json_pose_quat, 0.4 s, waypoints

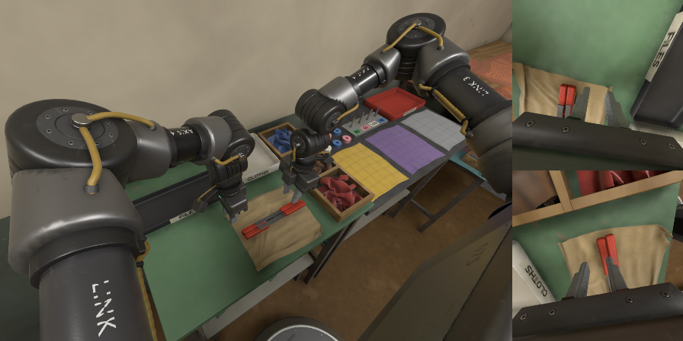R 453 -183 51, 0 9 -100, -100 7 1, 30. L 501 6 54, 0 0 -100, 100 -5 0, 28. Base. Camera 198 175 615, 52 -43 -74, -60 -80 5
{"right": {"position": [0.453, -0.183, 0.051], "rotation": [0.030, -0.680, 0.732, 0.031], "gripper": 0.030}, "left": {"position": [0.501, 0.006, 0.054], "rotation": [0.001, 0.725, 0.689, -0.002], "gripper": 0.028}, "base": [0.000, 0.000, 0.000]}

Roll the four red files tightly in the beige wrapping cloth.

{"right": {"position": [0.505, -0.200, 0.041], "rotation": [0.004, -0.671, 0.741, 0.003]}, "left": {"position": [0.525, -0.018, 0.040], "rotation": [0.002, 0.709, 0.705, 0.000]}}
